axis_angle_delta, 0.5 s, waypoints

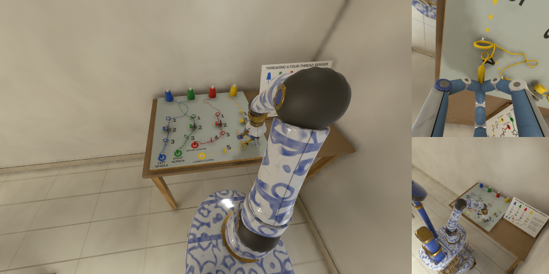R 453 -159 823, 11 -23 -97, 99 -9 14, 0, tips 0 -7 133, 7 5 133, -7 4 133. Base. Head -6 51. Camera 15 142 1426, 62 -7 -78, -11 -99 0

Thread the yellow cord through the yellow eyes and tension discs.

position: 0.2 0.0 0.4; rotation: -0.89 -0.44 0.12 0.9; gripper: 0.0; thumb: 0.0 0.3 -0.2; index: -0.3 -0.1 -0.2; middle: 0.4 -0.2 -0.3
base: 0.0 0.0 0.1
head: 0.1 0.0
